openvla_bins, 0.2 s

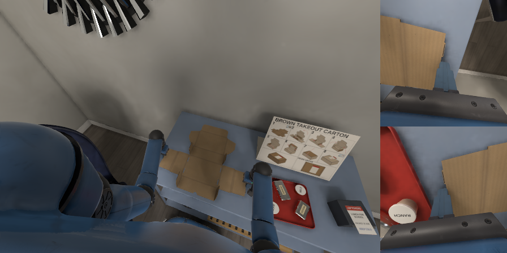R 332 337 858, 1 61 79, -94 -26 21, 0. L -181 190 969, -1 61 79, -94 -27 20, 0. Base. Head 20 52. Camera 1701, 0 -61 -79

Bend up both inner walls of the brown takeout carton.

126 121 120 128 128 128 0 130 122 120 128 128 128 0 128 128 128 128 128
